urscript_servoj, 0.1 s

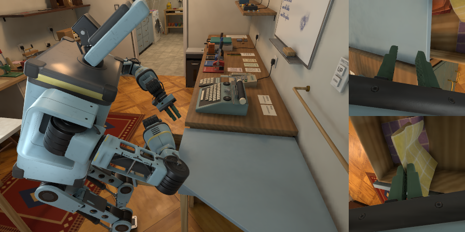R joints 85 12 -96 114 41 -69 124, 326 107 753, 14 44 -89, -27 -84 -46, 4. L joints 82 66 -77 139 39 -53 -48, 429 171 857, 52 -43 -74, -57 47 -67, 30. Torso joints 394. Base. Camera 312 -733 1459, 10 83 -55, 99 -14 -4
servoj([1.4810, 0.2022, -1.6691, 1.9890, 0.7126, -1.2069, 2.1585]) # right
rq_move(247) # right
servoj([1.4398, 1.1506, -1.3511, 2.4296, 0.6849, -0.9293, -0.8341]) # left
rq_move(184) # left
set_torso([0.394])
set_base([0.000, 0.000, 0.0000])

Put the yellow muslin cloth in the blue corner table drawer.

servoj([1.4621, 0.2168, -1.6816, 1.9859, 0.6887, -1.1889, 2.1512]) # right
rq_move(254) # right
